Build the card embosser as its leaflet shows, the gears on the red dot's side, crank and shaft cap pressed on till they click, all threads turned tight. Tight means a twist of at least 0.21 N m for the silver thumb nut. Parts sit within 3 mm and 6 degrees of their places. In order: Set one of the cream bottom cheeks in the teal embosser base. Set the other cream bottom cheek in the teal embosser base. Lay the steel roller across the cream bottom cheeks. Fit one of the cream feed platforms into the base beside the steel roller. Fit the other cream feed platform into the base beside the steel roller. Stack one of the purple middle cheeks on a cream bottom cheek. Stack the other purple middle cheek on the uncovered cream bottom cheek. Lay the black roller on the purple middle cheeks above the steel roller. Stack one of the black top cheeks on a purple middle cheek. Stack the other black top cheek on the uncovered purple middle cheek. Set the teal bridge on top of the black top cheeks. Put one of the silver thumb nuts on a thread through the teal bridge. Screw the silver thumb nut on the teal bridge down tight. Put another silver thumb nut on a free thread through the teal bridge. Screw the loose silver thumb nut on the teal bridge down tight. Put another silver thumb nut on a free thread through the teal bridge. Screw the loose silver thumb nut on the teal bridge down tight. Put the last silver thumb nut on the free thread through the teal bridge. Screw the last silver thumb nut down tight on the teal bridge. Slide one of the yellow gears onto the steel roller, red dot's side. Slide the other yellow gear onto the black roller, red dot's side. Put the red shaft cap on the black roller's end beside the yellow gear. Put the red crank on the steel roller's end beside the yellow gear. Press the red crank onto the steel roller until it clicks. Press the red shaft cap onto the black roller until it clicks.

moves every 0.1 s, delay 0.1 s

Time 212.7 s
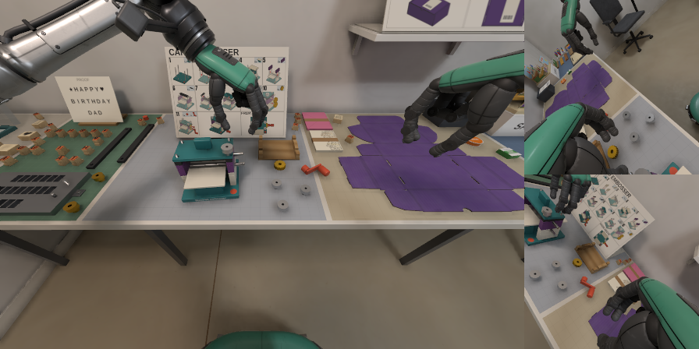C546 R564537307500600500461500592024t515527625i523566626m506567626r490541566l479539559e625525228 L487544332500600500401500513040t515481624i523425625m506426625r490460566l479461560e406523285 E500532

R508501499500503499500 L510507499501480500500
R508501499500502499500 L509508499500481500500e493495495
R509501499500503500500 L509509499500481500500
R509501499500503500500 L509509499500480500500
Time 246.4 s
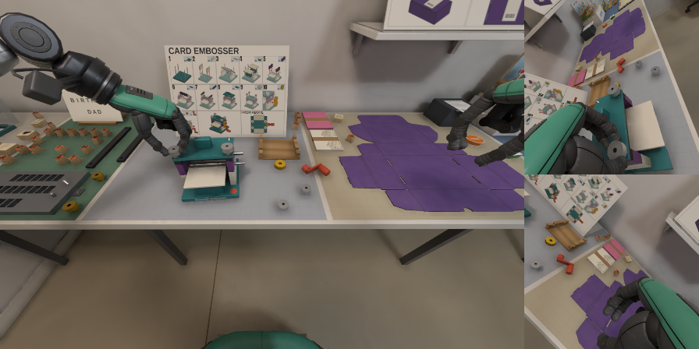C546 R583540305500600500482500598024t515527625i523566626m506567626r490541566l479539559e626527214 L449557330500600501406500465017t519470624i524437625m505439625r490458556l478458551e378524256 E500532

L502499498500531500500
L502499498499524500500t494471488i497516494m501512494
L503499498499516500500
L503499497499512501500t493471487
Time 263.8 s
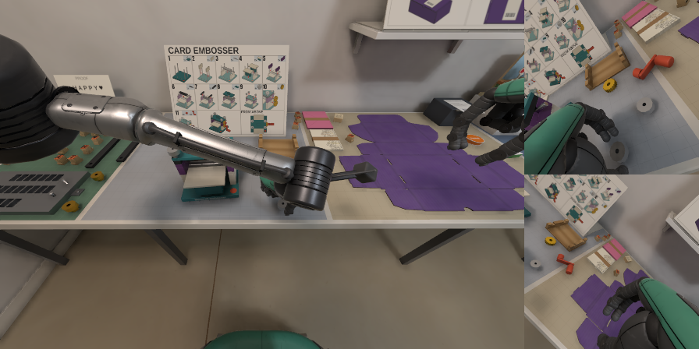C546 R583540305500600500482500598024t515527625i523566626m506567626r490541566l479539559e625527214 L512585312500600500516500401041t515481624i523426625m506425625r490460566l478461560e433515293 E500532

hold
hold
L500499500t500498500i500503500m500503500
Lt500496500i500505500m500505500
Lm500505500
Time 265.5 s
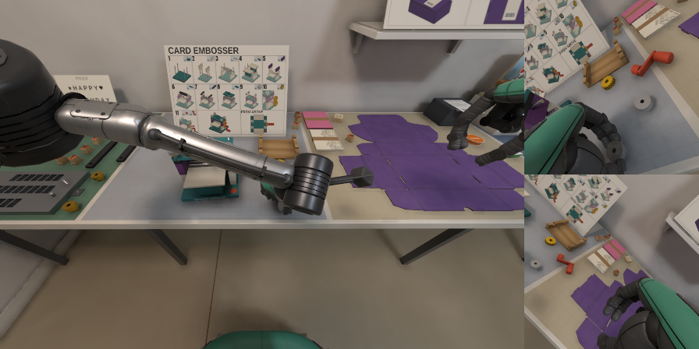C546 R583540305500600500482500598024t515527625i523566626m506567626r490541566l479539559e625527214 L512588312500600500517500402020t515472624i524437625m506438625r490460563l479461558e434516293 E500532

hold
Lt501486496i499509497m499507497r500500497l500500498
L500497500t501489497i499507498m499506498l500500498
L499485500r500499497l500500498
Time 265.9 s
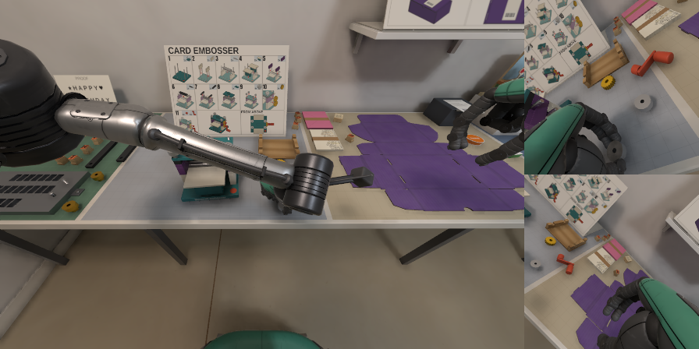C546 R583540305500600500482500598024t515527625i523566626m506567626r490541566l479539559e625527214 L512588312500600500517500402020t515472624i524437625m506438625r490460560l479461555e434516293 E500532

L497471500500501500500t501488497m500506498l500499498
L490459502500504500500r500499498e482480492
L481452505500507500500e468476487
L472451508501510500500
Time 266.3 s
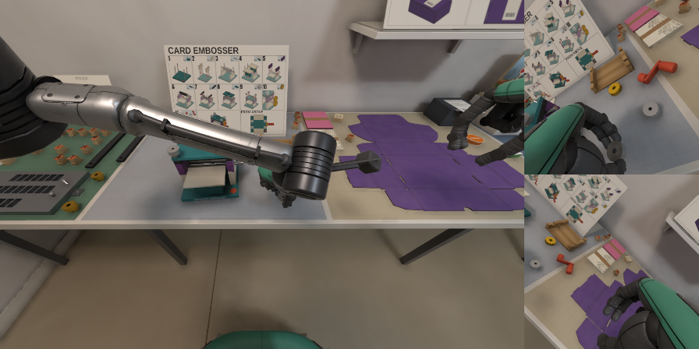C546 R583540305500600500482500598024t515527625i523566626m506567626r490541566l479539559e625527214 L510577312500600500515500401020t515473624i524438625m506438625r490459557l479460552e430511291 E500532

L466454510501511501500r500499499l500499499
L462460513500511501500
L460462516500511500500r500498499
L457467518500512500500
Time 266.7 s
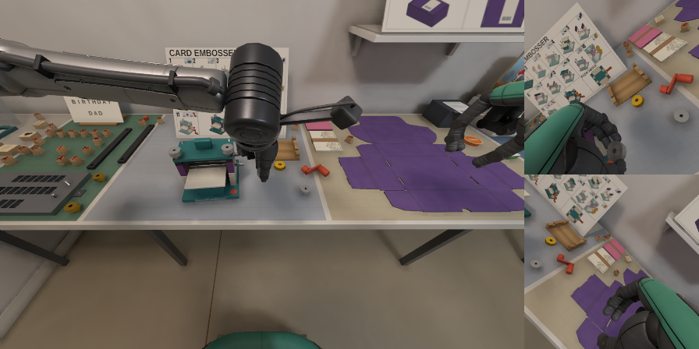C545 R583541305500600500482500598024t515527625i523566626m506567626r490541566l479539559e625527214 L497559317499600501500501400020t515473624i524438625m506438625r490459556l478459551e412506284 E500532

L455472520500512500500t501486496i498508498e459504471
L453478522500512500500t501484496m500507497r499499500
L451484524500513500500t501482495i498509497m500508496
L450493526500513500500i499510497
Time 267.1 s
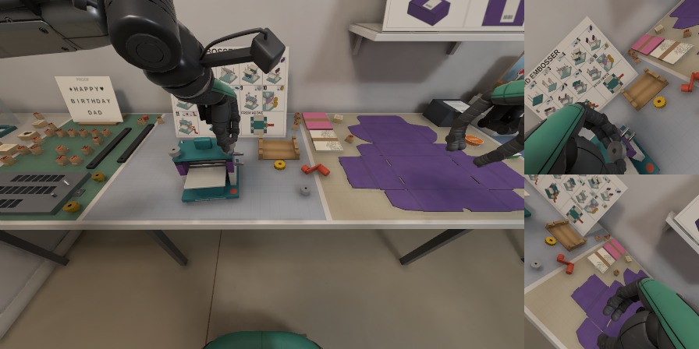C546 R583541305500600500482500598024t515527625i523566626m506567626r490541566l479539559e625527214 L479547325500600501483501401020t515473624i523437626m506438625r490457556l478459551e394508272 E500532

L450501528500512500500t501483495m500508497
L452509528500511500500
L456516526500510500500
L464518521500509500500e491511490
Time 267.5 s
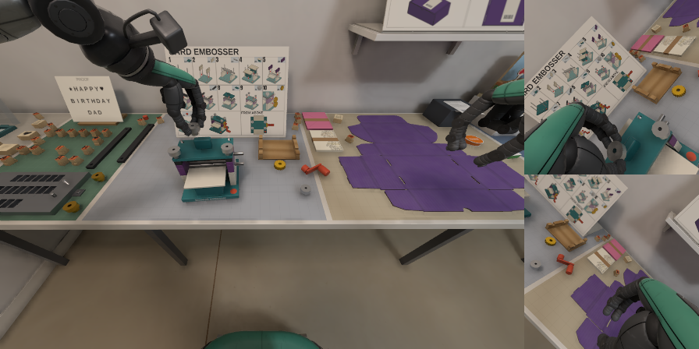C546 R583541305500600500482500598024t515527625i523566626m506567626r490541566l479539559e625527214 L461546335500600501468501405020t515473624i524438625m506438625r490457556l478459551e383515263 E500532

L474516515500506501500e495506494
L486509508500503501500e497502496
L496502503e499502499
Lt501488497i498507498m499505498
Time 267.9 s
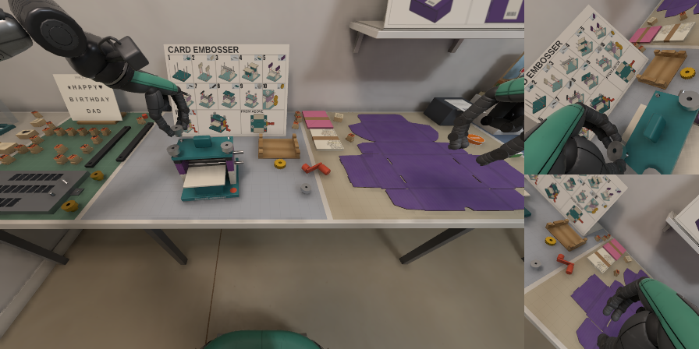C546 R583540304500600500482500598024t515527625i523566626m506567626r490541566l479539559e626527214 L448552343500600500458500409020t515473624i524438625m507438625r490457556l478459551e380518259 E500532

hold
hold
L500500500
L500501500
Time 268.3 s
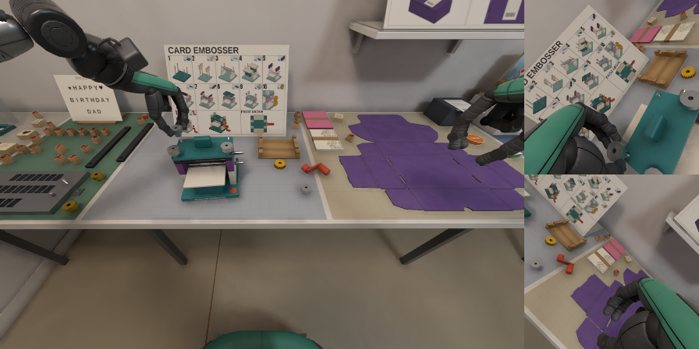C546 R583540305500600500482500598024t515527625i523566626m506567626r490541566l479539559e625527214 L447552344500600500458500409020t515473624i523437626m506438625r490457556l478459551e380519260 E500532

L500503499
L500504499500500499500
L500505500
L500505500
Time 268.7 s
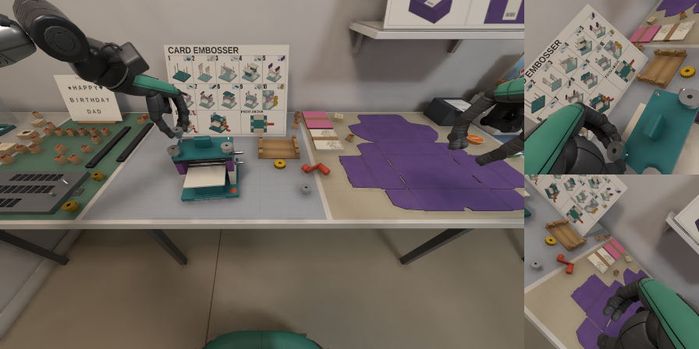C546 R583540305500600500482500598024t515527625i523566626m506567626r490541566l479539559e625527214 L447553343500600500458500409020t515473624i523437626m506438625r490457556l478459551e380519260 E500532

L500504500
L500503500
L500504499
L500503499
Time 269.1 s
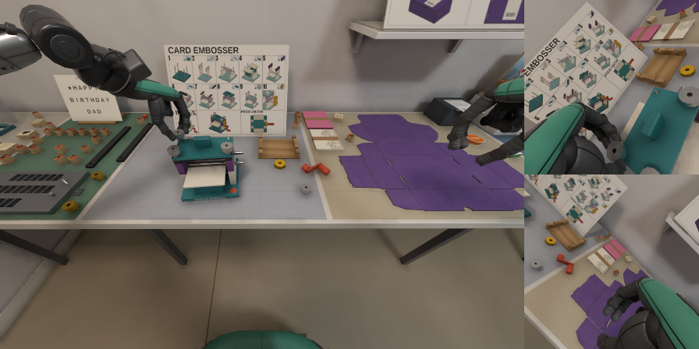C546 R583540305500600500482500598024t515527625i523566626m506567626r490541566l479539559e625527214 L447555344501600500458500409020t515473624i523437626m506438625r490457556l478459551e380520259 E500532

hold
L500501500t501487497m500506498
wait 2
L500501500501508500500t501484496i499509497m500507497
L500501500501517500500t501483495i499510497m500508497
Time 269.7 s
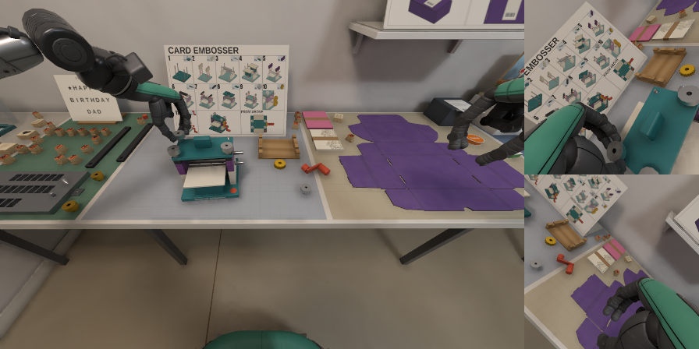C546 R583540305500600500482500598024t515527625i523566626m506567626r490541566l479539559e625527214 L447556344501600500458501409020t515473624i523437626m506438625r490457556l478459551e380520259 E500532

L500501500500521500500
L500500499500521500500
L501500499500521500500m500507497e502499503
L501500500500520500500
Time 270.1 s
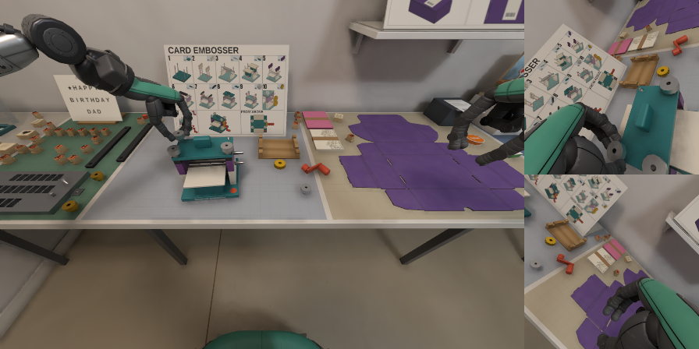C546 R583540305500600500482500598024t515527625i523566626m506567626r490541566l479539559e625527214 L447556344501600501433501425019t515472624i524438626m506438625r490457556l478459551e380521260 E500532

L501500500500513500500
L500500500500506500500
hold
Lt501485496i498508497m500506498
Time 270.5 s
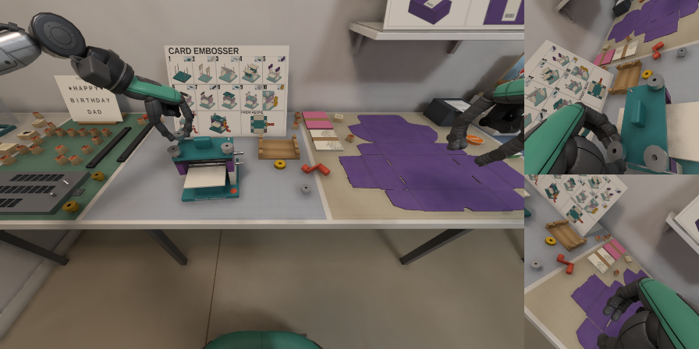C546 R583540305500600500482500598024t515527625i523566626m506567626r490541566l479539559e626527214 L447556344500600501423501437019t515473624i524438626m506439625r490457556l478459551e381521261 E500532

L500500499t501489497i499506498m500504498
Lt500496499i500502499m500502499
Lt500501500i501500500m500500499
Lt500501500i500499500m500499500
Lt500502500i500498500m500498500
Lt500502500i500497500m500498500
L500500500t500503500i500497500m500497500
Lt500502500
Lt500499500i500497500m500497500r500501502l500501501
Lr500502503l500501503
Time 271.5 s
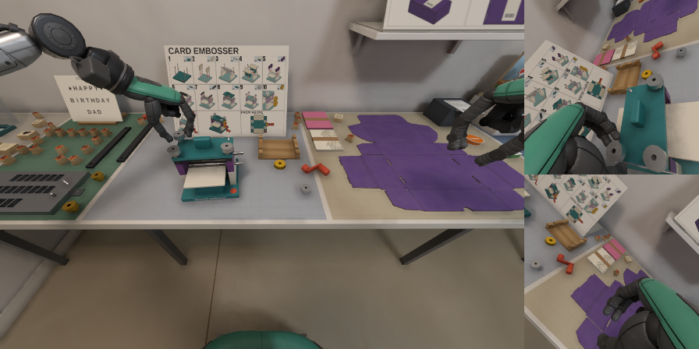C546 R583540305500600500482500598024t515527625i523566626m506567626r490541566l479539559e625527214 L447556344500600501422501437029t515477624i524433626m506434625r490457556l478459551e381522261 E500532

L499500501t500498500i500499500m500498500r501503505
L492500508r500501506l501501505
L486499513499500500500r500500504
L485499507r500500504l500500503
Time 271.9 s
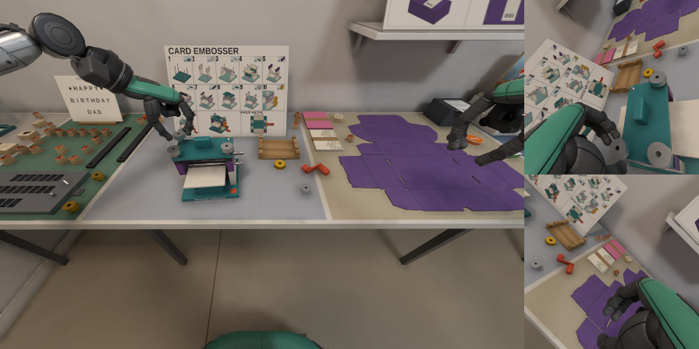C546 R583540305500600500482500598024t515527625i523566626m506567626r490541566l479539559e625527214 L445556346500600501422501437029t515475624i524432626m506432625r490460562l478460556e381522262 E500532

L490500496l500500502
L499499491r500500502
L507499491r500500501
L511499489i500504499r500500501l501500501
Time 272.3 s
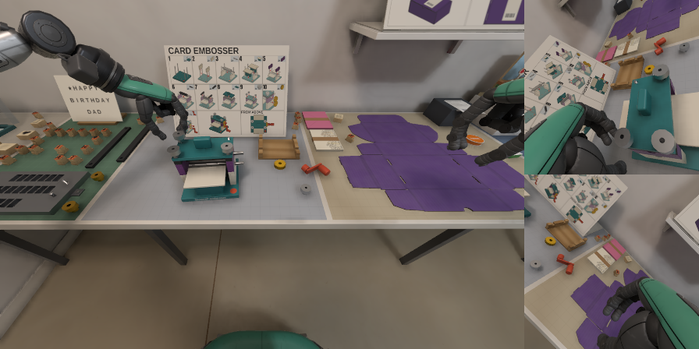C546 R583540305500600500482500598024t515527625i523566626m506567626r490541566l479539559e626527214 L442556346500600500423500437030t515475624i524428626m506432625r490460565l478460558e381522261 E500532

L511499487i500505499
L510499486i500506499
L509499487i499507499
L506500486m500504499
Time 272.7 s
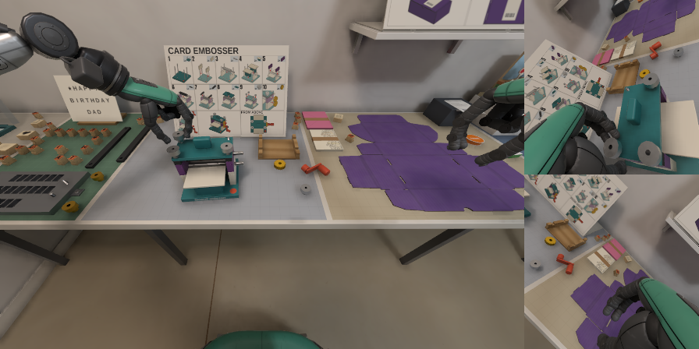C546 R583540305500600500482500598024t515527625i523566626m506567626r490541566l479539559e625527214 L447556341500600500423500437031t515475624i524432625m506427626r490460566l479461559e380522259 E500532

L505500487i499500500
L510500499i500498500m500507498
L514499512m500508498
L509500516i501498500m500504499
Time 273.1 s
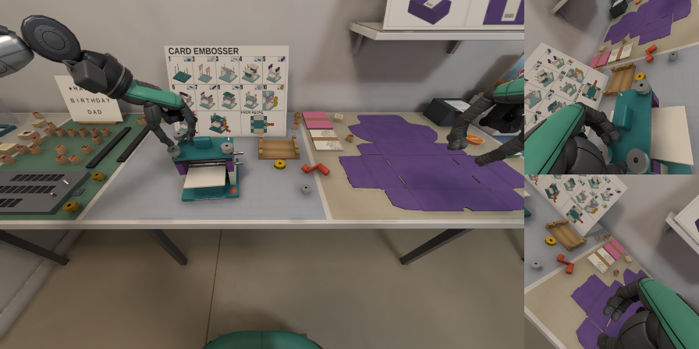C546 R583540305500600500482500598024t515527625i523566626m506567626r490541566l479539559e626527214 L450556339500600500422500437028t515475624i523433625m506432625r490460566l479461559e379522259 E500532

L499500512m500499500
L491499509m500498501
L489499509m500498501
L490500512t496498500
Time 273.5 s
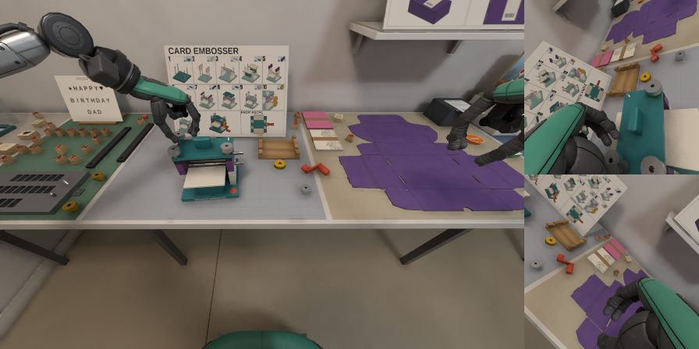C546 R583540305500600500482500598024t515527625i523566626m506567626r490541566l479539559e625527214 L450556344500600500422500437030t519477625i524432625m506432625r490460566l479461559e382522263 E500532

L492500513t495496499e503497504
L489500510t494494499e501497501
L485500504t495493499
L484499496t499496500
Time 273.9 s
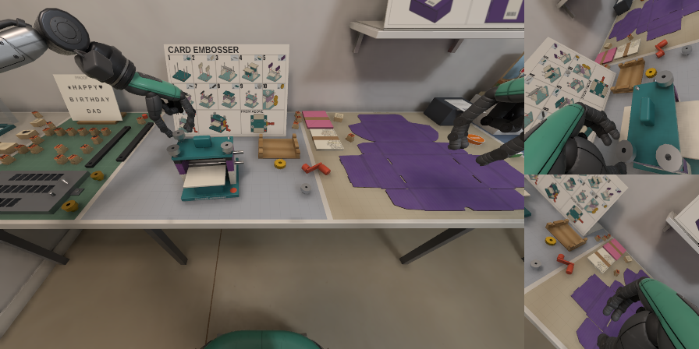C546 R583540304500600500482500598024t515527625i523566626m506567626r490541566l479539559e625527214 L446556348500600500422500437028t514475624i524431625m506432625r490460566l479461559e383521264 E500532

L489500490t502500500
L499499490
L508500492t502502500
L512500489i500504500
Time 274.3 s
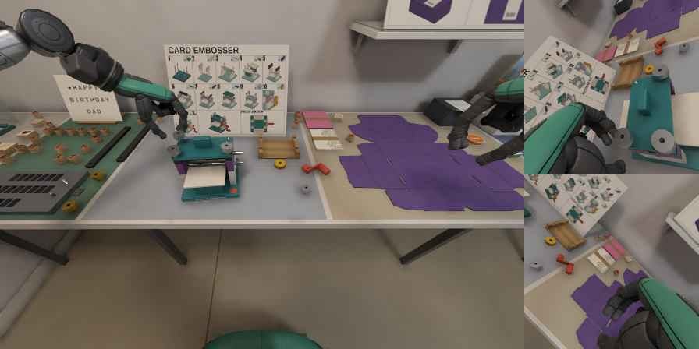C546 R583540305500600500482500598024t515527625i523566626m506567626r490541566l479539559e626527214 L443556345500600500423500436029t515474624i524428626m506432625r490460566l479461559e381522260 E500532

L511500487i500505500
L509499486i500506499
L508499487i500507499
L506500486
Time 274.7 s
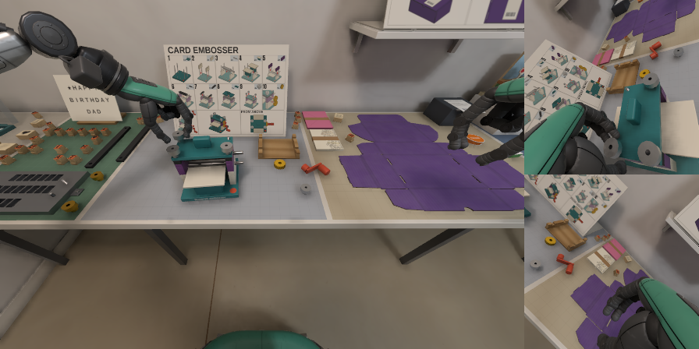C546 R583540305500600500482500598024t515527625i523566626m506567626r490541566l479539559e625527214 L447556341500600500423500437030t515475624i524432625m506427627r490460566l479461559e380522259 E500532

L505500487i500499500m501506498
L510499499m501507497
L514499512m500508497
L509500516
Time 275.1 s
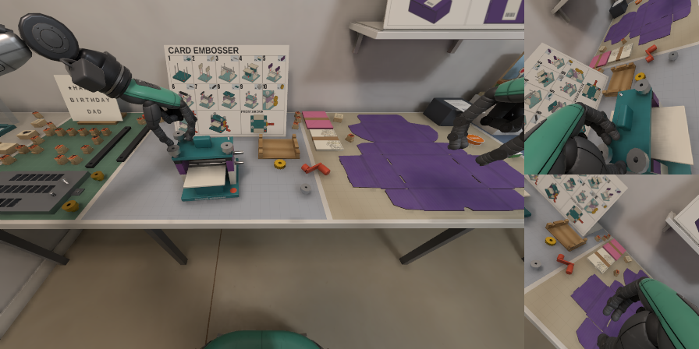C546 R583540305500600500482500598024t515527625i523566626m506567626r490541566l479539559e626527214 L450556339500600500422500437028t515475624i524433625m507432625r490460566l479461559e379522259 E500532

L499501513m500500501
L492499509m500498501
L489499509e501497501
L490500511t495498499
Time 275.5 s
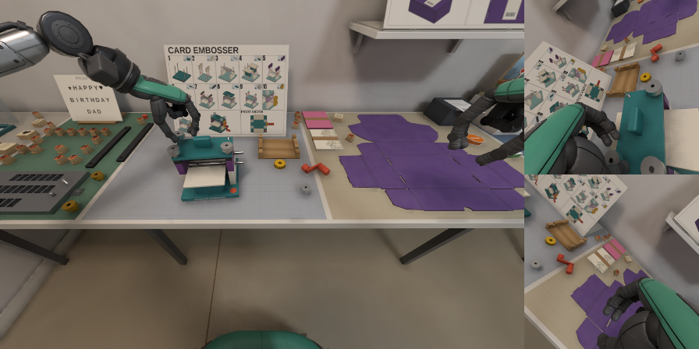C546 R583540305500600500482500598024t515527625i523566626m506567626r490541566l479539559e625527214 L450556344500600499422500437029t519477625i524432625m507433625r490460566l479461559e382522263 E500532

L491500514t494497499
L489500510t494494499
L485500504t496493499
L485500496t500497500
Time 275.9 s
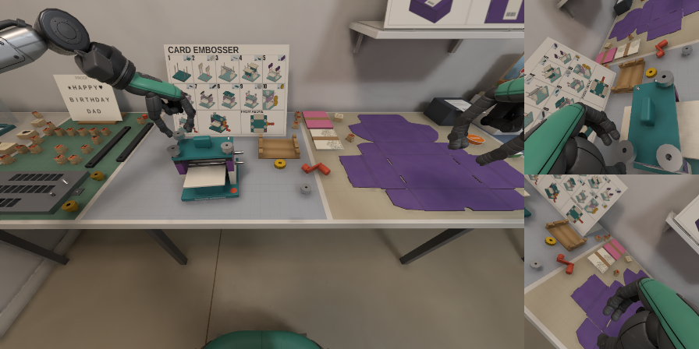C546 R583540304500600500482500598024t515527625i523566626m506567626r490541566l479539559e625527214 L446556348500600500422500437028t513475624i524432625m507432625r490460566l479461559e383521264 E500532

L489499491t502500500
L499499490
L507499491t501501500
L511499489
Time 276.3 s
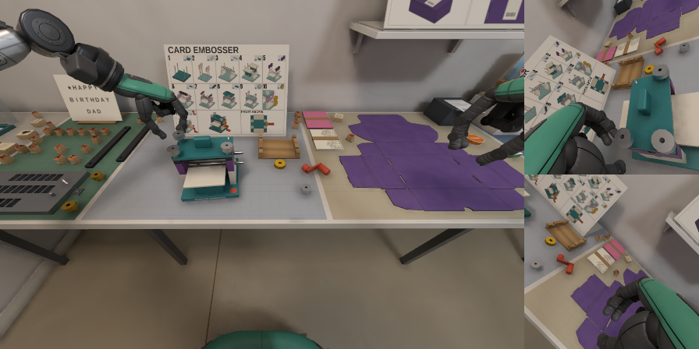C546 R583540305500600500482500598024t515527625i523566626m506567626r490541566l479539559e626527214 L443556345500600500423500436029t515474624i523429626m507432625r490460566l479461559e381522261 E500532

L511499487i500505499
L510499486i500506499
L509500486i500506499
L506500486i500504500
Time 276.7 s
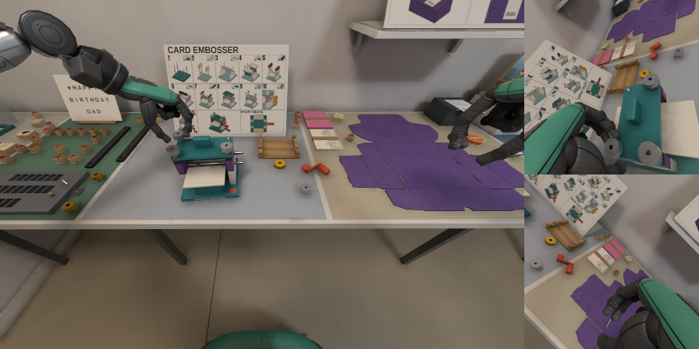C546 R583540305500600500482500598024t515527625i523566626m506567626r490541566l479539559e625527214 L447556341500600500423500437030t515474624i524432625m506428626r490460566l479461559e380522259 E500532

L505500487i500500501m500506499
L509500499i500498501m500507499
L513500512i500498500m500507499
L509500516m500505499e510495515
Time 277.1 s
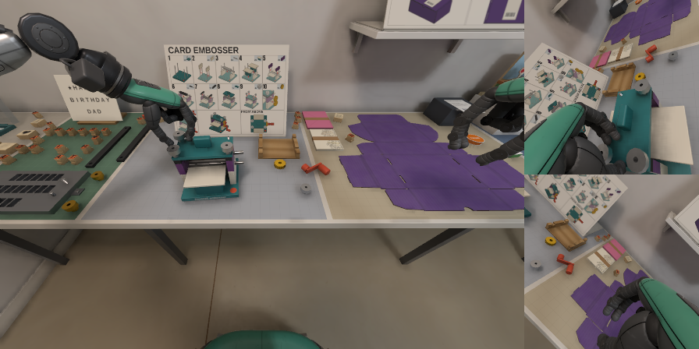C546 R583540305500600500482500598024t515527625i523566626m506567626r490541566l479539559e625527214 L449556338500600500422500437028t514474624i524433626m507431626r490460566l479461559e379522259 E500532

L500500513m500499500
L492499509
L489499509
L490500512
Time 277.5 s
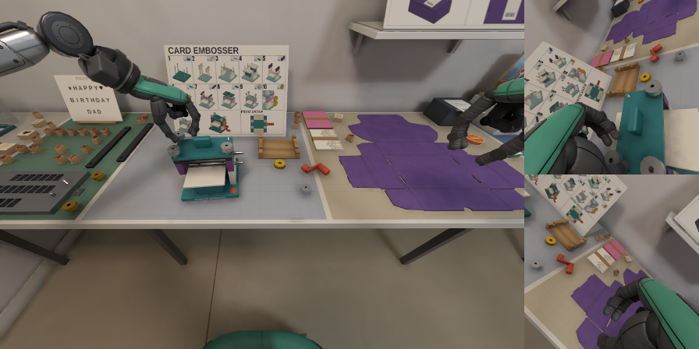C546 R583540305500600500482500598024t515527625i523566626m506567626r490541566l479539559e625527214 L450556344500600500422500437029t519476624i524432625m507433625r490460566l479461559e382521263 E500532

L491500514t495497500
L488500510t495494499
L485499505t496493499
L489499500t500497500
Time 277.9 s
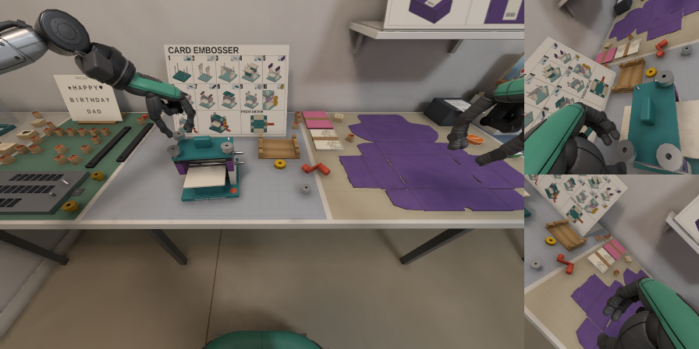C546 R583540305500600500482500598024t515527625i523566626m506567626r490541566l479539559e625527214 L445556348500600500423500437028t514475624i524432625m507432625r490460566l479461559e383522264 E500532

L495499499t501500500
Lt502501500
hold
L500500499t501501500
L496500495
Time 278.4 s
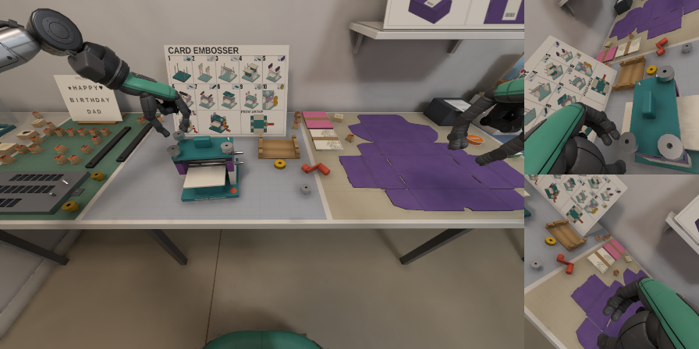C546 R583540305500600500482500598024t515527625i523566626m506567626r490541566l479539559e625527214 L443556348500600500422500437027t515474624i524432625m507432625r490460566l479461559e382522263 E500532

L494500491
L500500490
L507500491
L511500489
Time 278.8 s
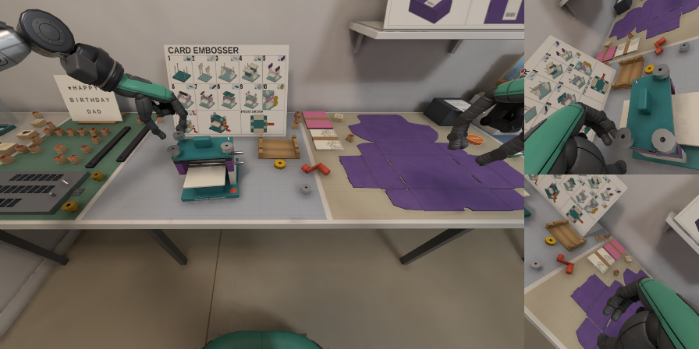C546 R583540305500600500482500598024t515527625i523566626m506567626r490541566l479539559e626527214 L442556345500600500423500437029t515474624i523429626m507432625r490460566l479461559e380523261 E500532

L511499487i501505499
L510499486i500507499
L509499487i500507499
L506500486
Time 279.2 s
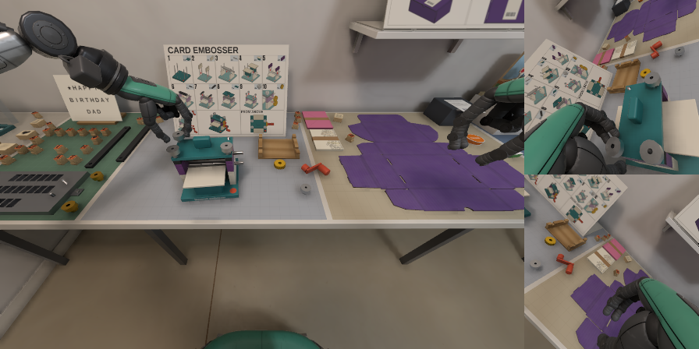C546 R583540305500600500482500598024t515527625i523566626m506567626r490541566l479539559e625527214 L446556341500600500423500437030t515475624i524431625m506428626r490460566l479461559e380523259 E500532

L505500487i500499500m500506498
L509500498m500507498e503495504
L513499512m500507498
L509499516i500499500m500505499
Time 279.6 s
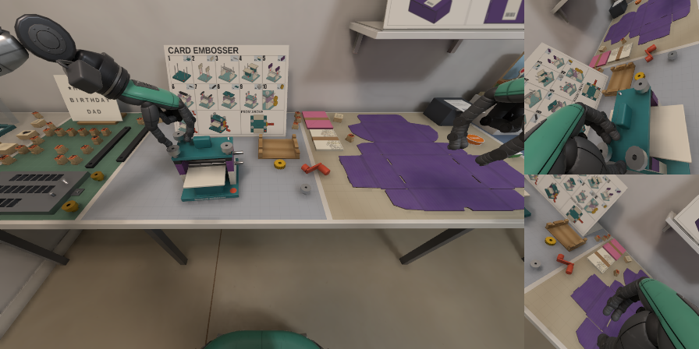C546 R583540305500600500482500598024t515527625i523566626m506567626r490541566l479539559e625527214 L449556338500600500422500437028t515475624i524433625m507431625r490460566l479461559e379522259 E500532

L500501513m500499500
L492500509m500498501
L488499509
L489500511t495499500
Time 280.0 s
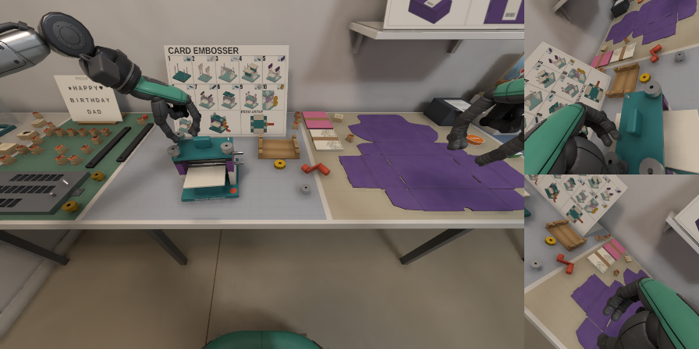C546 R583540305500600500482500598024t515527625i523566626m506567626r490541566l479539559e625527214 L451556343500600499422500437028t518476624i524432625m507434625r490460566l479461559e382521263 E500532

L492501514t494497500
L489500510t494495499
L485499504t496493499
L485499496t500497499
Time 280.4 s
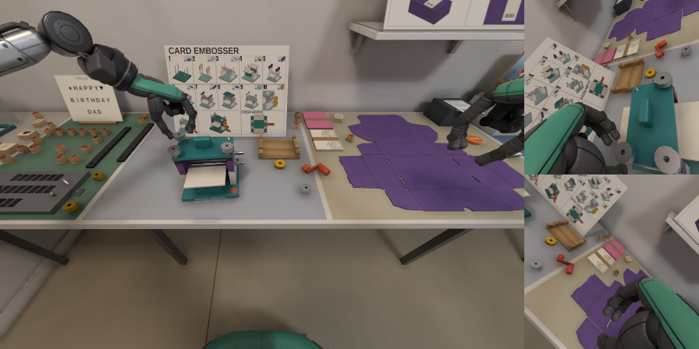C546 R583540305500600500482500598024t515527625i523566626m506567626r490541566l479539559e625527214 L446556347500600500422500437029t514476625i524432625m507432625r490460566l479461559e383522264 E500532

L489500491t502500500
L499500490
L507500491
L511500489
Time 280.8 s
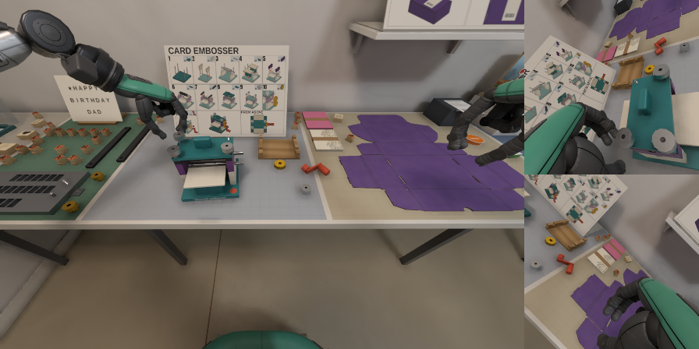C546 R583540305500600500482500598024t515527625i523566626m506567626r490541566l479539559e626527214 L442556346500600500423501437028t514474624i524429626m507432625r490460566l479461559e381523261 E500532

L511500487t500501500i500505500
L510499486i500506499
L509499486i500507499
L506500485
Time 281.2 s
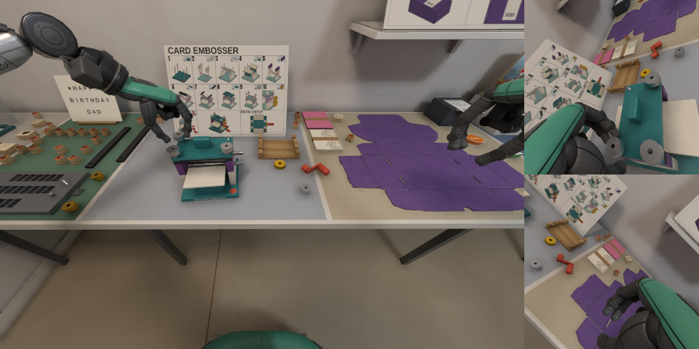C546 R583540305500600500482500598024t515527625i523566626m506567626r490541566l479539559e625527214 L446556341500600500423500437030t515474624i524430626m506428626r490460566l479461559e380523259 E500532

L505500487i500500501m500506498
L509500499i500498500m500507497e503494504
L513499513m499507497e510493515
L509499516m499505499
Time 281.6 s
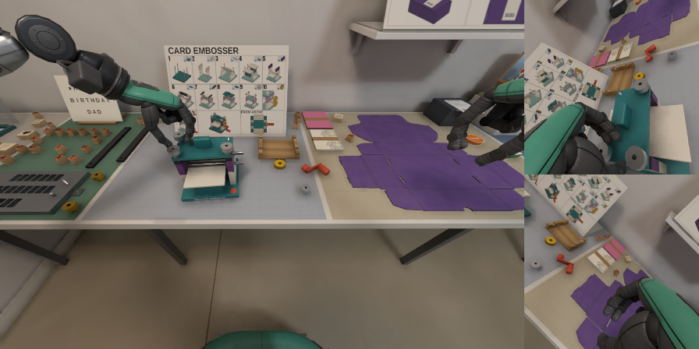C546 R583540305500600500482500598024t515527625i523566626m506567626r490541566l479539559e625527214 L449556338500600500422500437028t515475624i524433626m507431625r490460566l479461559e379522259 E500532

L500500512i500499500m500500501
L492500509m500498501
L488500509
L490500512
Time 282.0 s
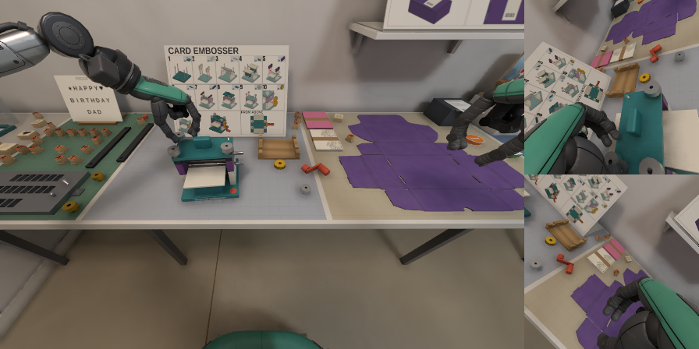C546 R583540305500600500482500598024t515527625i523566626m506567626r490541566l479539559e625527214 L450556343500600499422500437028t518476625i524432625m506433625r490460566l479461559e382521263 E500532

L492500514t495497499
L489500510t495495499
L485500504t496493499
L485499496t499497500
